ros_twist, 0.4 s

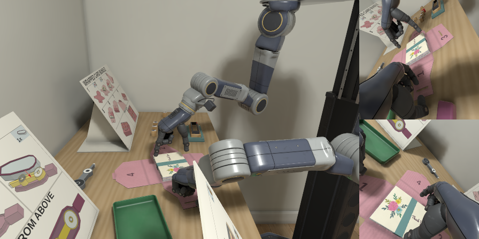R 476 -156 62, 0 0 -100, 100 0 0, 61, tips 15 -5 124, 15 98 125, 6 44 74, -10 40 66, -21 39 60. L 482 39 13, 2 -11 -99, -14 98 -11, 14, tips 18 -26 106, 18 -67 108, 6 -44 75, -10 -40 66, -22 -39 59. Base. Camera 702 508 430, -33 -88 -35, -94 35 2

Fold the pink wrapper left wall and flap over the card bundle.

right_twist: {linear: {x: -0.002, y: -0.065, z: -0.005}, angular: {x: 0.00, y: 0.01, z: 0.65}}
right_gripper: {position: 0.034}
right_thumb: {thumb_x: 0.000, thumb_y: 0.039, thumb_z: -0.040}
right_index: {index_x: 0.003, index_y: -0.041, index_z: -0.045}
right_middle: {middle_x: 0.000, middle_y: 0.000, middle_z: 0.000}
right_ring: {ring_x: 0.000, ring_y: 0.000, ring_z: 0.000}
right_little: {little_x: 0.000, little_y: 0.000, little_z: 0.000}
left_twist: {linear: {x: 0.003, y: -0.001, z: -0.005}, angular: {x: 0.00, y: 0.00, z: 0.00}}
left_gripper: {position: 0.014}
left_thumb: {thumb_x: 0.000, thumb_y: 0.000, thumb_z: 0.000}
left_index: {index_x: 0.000, index_y: 0.000, index_z: 0.000}
left_middle: {middle_x: 0.000, middle_y: 0.000, middle_z: 0.000}
left_ring: {ring_x: 0.000, ring_y: 0.000, ring_z: 0.000}
left_little: {little_x: 0.000, little_y: 0.000, little_z: 0.000}
cmd_vel: {linear: {x: 0.000, y: 0.000}, angular: {z: 0.000}}
